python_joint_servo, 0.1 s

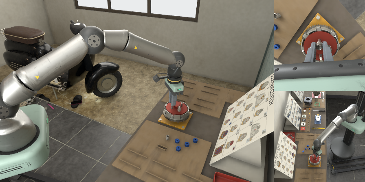R joints -10 61 -17 59 17 63 -2, 722 17 891, 0 0 -100, 8 100 0, 16. Torso joints 541. Base. Camera 289 -692 1506, 28 78 -56, 94 -35 -3
arm.servo_j([-0.168, 1.060, -0.304, 1.021, 0.298, 1.101, -0.038])
arm.gripper.move(0.016)
torso.move(0.541)
base.move(0.000, 0.000, 0.000)

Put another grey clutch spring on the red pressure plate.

arm.servo_j([-0.166, 1.076, -0.300, 1.025, 0.299, 1.081, -0.039])
arm.gripper.move(0.009)
